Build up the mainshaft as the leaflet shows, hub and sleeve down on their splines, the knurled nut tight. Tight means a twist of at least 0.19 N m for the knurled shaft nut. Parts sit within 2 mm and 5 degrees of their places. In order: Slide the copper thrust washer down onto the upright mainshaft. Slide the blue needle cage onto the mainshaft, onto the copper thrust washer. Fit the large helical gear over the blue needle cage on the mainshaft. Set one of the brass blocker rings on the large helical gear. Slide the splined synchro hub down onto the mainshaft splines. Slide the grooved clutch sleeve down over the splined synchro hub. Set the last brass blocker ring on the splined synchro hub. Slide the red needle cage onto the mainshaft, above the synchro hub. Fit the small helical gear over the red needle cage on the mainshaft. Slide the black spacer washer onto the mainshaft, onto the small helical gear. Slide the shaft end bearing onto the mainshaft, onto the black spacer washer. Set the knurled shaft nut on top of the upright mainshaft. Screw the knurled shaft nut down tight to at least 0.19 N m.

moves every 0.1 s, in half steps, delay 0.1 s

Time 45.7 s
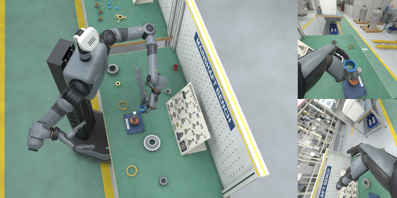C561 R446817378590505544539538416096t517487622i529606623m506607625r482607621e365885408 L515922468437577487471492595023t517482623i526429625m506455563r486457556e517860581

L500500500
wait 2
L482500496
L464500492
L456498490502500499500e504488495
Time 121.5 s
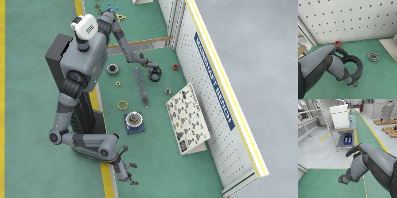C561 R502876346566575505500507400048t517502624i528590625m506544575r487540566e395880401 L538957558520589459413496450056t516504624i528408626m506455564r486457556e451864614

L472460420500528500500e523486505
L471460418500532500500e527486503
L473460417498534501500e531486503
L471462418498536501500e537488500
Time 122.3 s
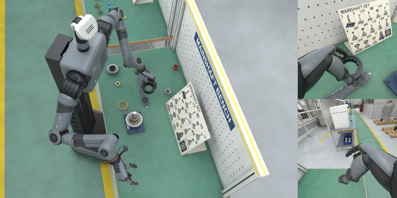C561 R502876346566575505500507400048t517502624i528590625m506544575r487540566e395880401 L525942522498590456400497497056t516504624i528408626m506455564r486457556e463860615

L472460420498538501500
L471460418500536500500
L472460415501534502500e561502474
L471460413499532503500e563506465
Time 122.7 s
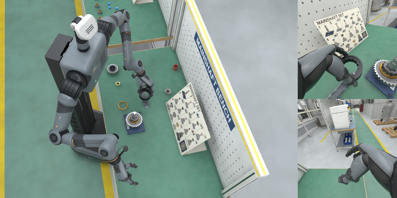C561 R502876346566575505500507400048t517502624i528590625m506544575r487540566e395880401 L519934504486590458403496525056t516504624i528408626m506455564r486457556e474860612

L470460416498528501500e557510462
L473464426500524500500e550512461
L477468437500518500500e541512462
L481474453498512501500e529510470
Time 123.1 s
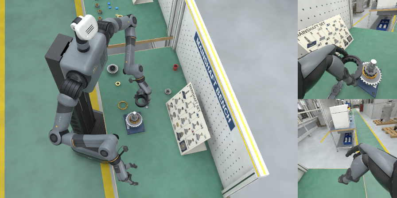C561 R502876346566575505500507400048t517502624i528590625m506544575r487540566e395880401 L513927486477590462410496543056t516504624i528408626m506455564r486457556e486863604

L488482470498508501500e516508480
L495488487e508504486
L498492496e504500495
Le502498499
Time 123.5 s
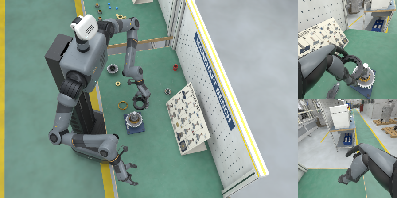C561 R502876346566575505500507400048t517502624i528590625m506544575r487540566e395880401 L511924480475590463412495548056t516504624i528408626m506455564r486457556e490865599

hold
hold
hold
hold
L491496487
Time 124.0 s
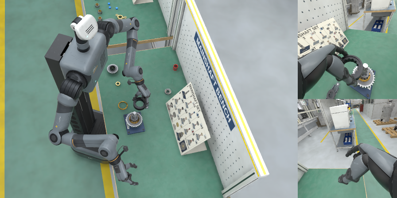C561 R502876346566575506500507400048t517502624i528590625m506544575r487540566e395880401 L511924480475589463412495548056t516504624i528408626m506455564r486457556e490864599

L483496473
L476496461
L471498455500502500500
L472498458
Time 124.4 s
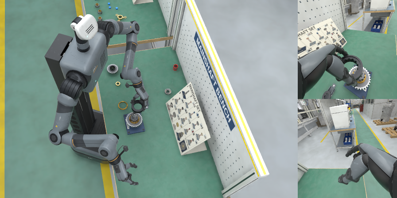C561 R502876346566575505500507400048t517502624i528590625m506544575r487540566e395880401 L507924474475589463412495548056t516504624i528408626m506455564r486457556e491869595

L478502469e502522471
L485512481e500516479
L492524490e493516488
L497538495e488516491
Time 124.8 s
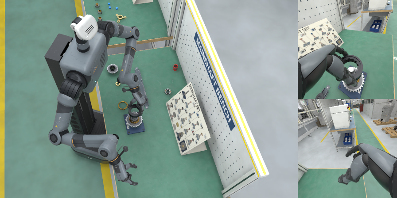C561 R502876346566575505500507400048t517502624i528590625m506544575r487540566e395880401 L503927467475590463413495548056t516504624i528408626m506455564r486457556e491875588

L499550498e485516493
L498556501e481516494
L499554503e483518493
L499544503e485514494
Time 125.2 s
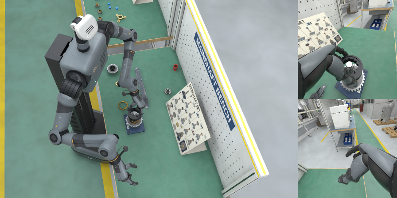C561 R502876346566575505500507400048t517502624i528590625m506544575r487540566e395880401 L502938467475589463413495549056t516504624i528408626m506455564r486457556e488879586

L499534503e487512493
L500522500e490508494
L501518502e494506497
L500518500e495506496
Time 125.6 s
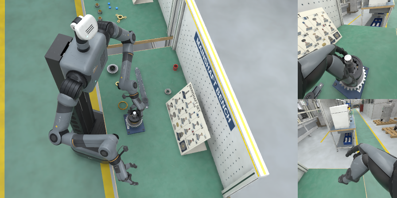C561 R502876346566575505500507400048t517502624i528590625m506544575r487540566e395880401 L502946467475589463413495549056t516504624i528408626m506455564r486457556e485881584

L498522501e493508495
L498518501e493506495
L501514502e495504496
L501506502499500498500e497502499
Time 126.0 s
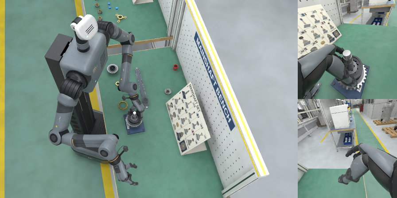C561 R502876346566575505500507400048t517502624i528590625m506544575r487540566e395880401 L502951467475589463413495548056t516504624i528408626m506455564r486457556e483883583

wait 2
L500500500t504473503i497530498
Lt501491502i499510501
Lt501500500i500499500
Lt501500500i500498500
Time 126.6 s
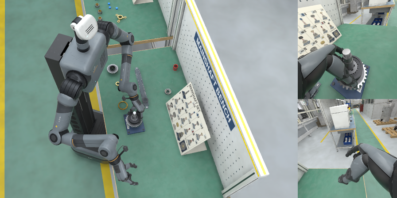C561 R502876346566575505500507400048t517502624i528590625m506544575r487540566e395880401 L502952467475589463413496549060t516507624i528406625m506455564r486457556e483884583

Lt500501500i500499500
Lt500501500i500499500
Lt500504499i501493500m500500502r500501502
Lt501505498i501490498m500500506r500501505
Lt501504499r500501505
Lm500500506r500501505
Li500499500m500500505r500501505
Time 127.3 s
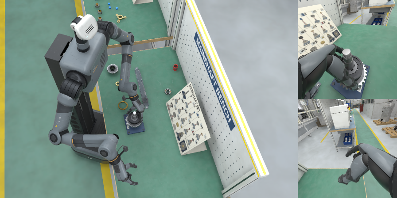C561 R502876346566575505500507400048t517502624i528590625m506544575r487540566e395880401 L502952467475589463413496549070t517512622i529396624m506456569r487458561e483884583

Lm500501504r500501504
Lm500500503r500501503
hold
L498498501m500500501
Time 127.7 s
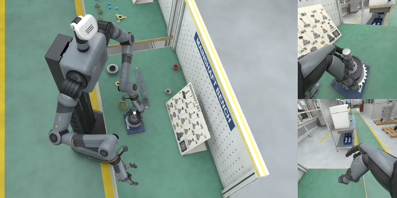C561 R502876346566575505500507400048t517502624i528590625m506544575r487540566e395880401 L502952467475589463413496549071t517513622i529395624m506456574r487460566e483884583

L501488502
L503476505
L507466508
L509464513
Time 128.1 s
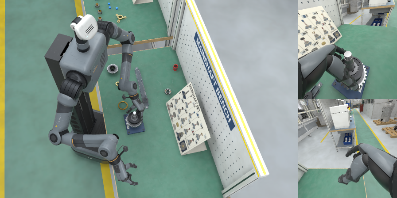C561 R502876346566575506500507400048t517502624i528590625m506544575r487540566e395880401 L503948467475589463413496548071t517513622i529395624m506456575r487460566e483883584

L519468526
L527476537e518464533
L524486535
L516496525
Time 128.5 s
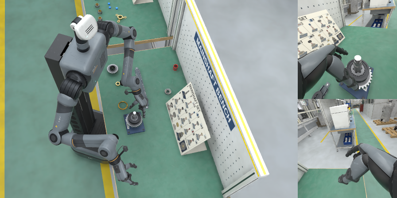C561 R502876346566575506500507400048t517502624i528590625m506544575r487540566e395880401 L507942474476590463413496548071t517513622i529395624m506456575r487460566e486877590

L509500513
hold
hold
hold
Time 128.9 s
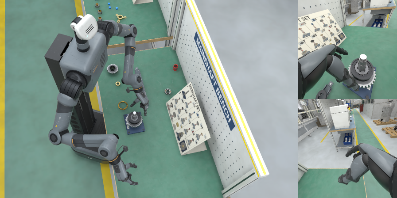C561 R502876346566575505500507400048t517502624i528590625m506544575r487540566e395880401 L509942476475589463413496549071t517513622i529395624m506456575r487460566e487874592

hold
hold
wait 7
L489496513498494501500t500497501i500502501
L475494530498488501500t499492502i499508501
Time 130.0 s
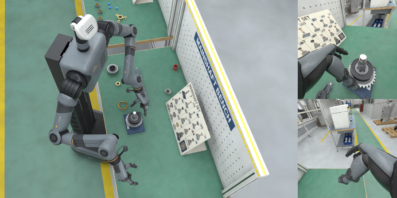C561 R502876346566575505500507400048t517502624i528590625m506544575r487540566e395880401 L509942476475589463413496548071t517513622i529395624m506456575r487460566e487874592

L461494546498482501500t500488501i499512501
L450498559496474500500t500490501i499510500
L446504564494470501500t500490497i499507498e406496549
L446510564494468501500i500506494e405492543
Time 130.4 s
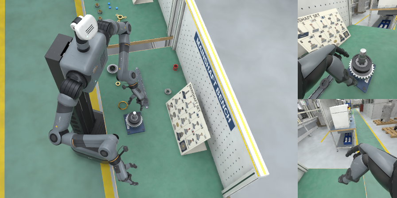C561 R502876346566575506500507400048t517502624i528590625m506544575r487540566e395880401 L501941485480588458407496536053t517501624i528408626m506456575r487460566e474875600

L448520563494468501500t500495496
L448530563495468503500t500496499i500503500
L447542561495468503500t500488498i499509500m500500497r500500498
L449554560494470501500t500499500i500502499m500500499r500499500e415488508
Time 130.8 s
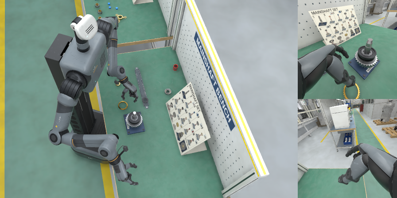C561 R502876346566575506500507400048t517502624i528590625m506544575r487540566e395880401 L490945499490586450401496513042t517493620i527414621m506456575r487460566e452872608

L455560552496476500500t500496500i500505498m500500499r500500499
L466558542496484502500t500492500i499508498m500500497r500500497
L476548527498490501500r500500497
L486534517500494500500i500505499m500500497r500500497
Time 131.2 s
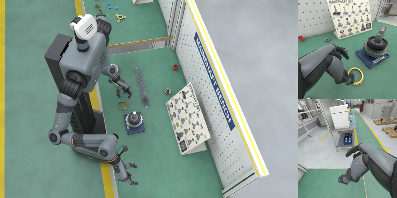C561 R502876346566575506500507400048t517502624i528590625m506544575r487540566e395880401 L480957510498584446400495495030t517486620i526422620m506456573r487460565e437871608

L493516508t500499500m500500497r500500497
Li500499501m500500497
L500500500500500500500t500502500m500500497r500500497
Lt500500499i500499500m500500497r500499497
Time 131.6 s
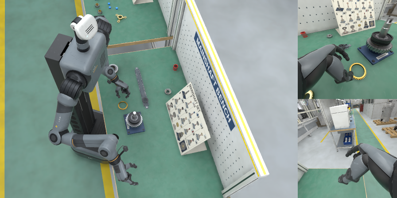C561 R502876346566575506500507400048t517502624i528590625m506544575r487540566e395880401 L479961512500584446400495493022t517480620i526427619m506456568r487460561e435872608

Lt501497499i500503499m500500497
Lt501495499i500504499r500499498
Lt501497500m500499498r500499499
Lt500499500i500501500r500499499
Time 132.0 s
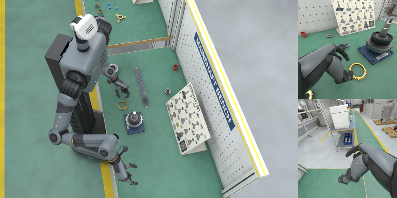C561 R502876346566575505500507400048t517502624i528590625m506544575r487540566e395880401 L479961512500584446400495492019t518478619i526429619m506456565r487459558e435872608

Lr500499499
hold
hold
Lt500499500i500501500
Lt500498500
Li500502499
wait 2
Lt499501501i500499501m500500501r500500501
Lt500507503i501491505m500501505r500501504
